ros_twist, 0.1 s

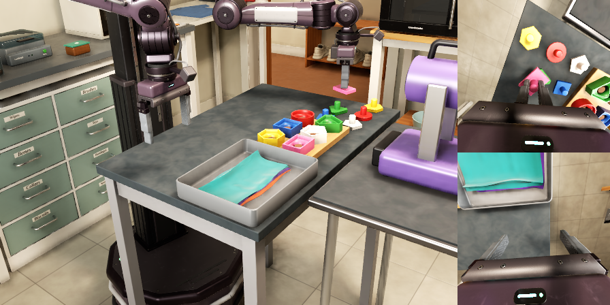R 417 -196 136, 0 0 -100, 26 -97 0, 110. L 401 430 89, 0 1 -100, 58 -81 -1, 17. Base. Camera 1307 -673 570, -72 52 -45, 60 80 -5

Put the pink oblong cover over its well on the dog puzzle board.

right_twist: {linear: {x: 0.000, y: 0.000, z: 0.000}, angular: {x: 0.00, y: 0.00, z: 0.00}}
right_gripper: {position: 0.110}
left_twist: {linear: {x: 0.061, y: -0.127, z: 0.018}, angular: {x: 0.02, y: -0.01, z: -0.50}}
left_gripper: {position: 0.015}
cmd_vel: {linear: {x: 0.000, y: 0.000}, angular: {z: 0.00}}
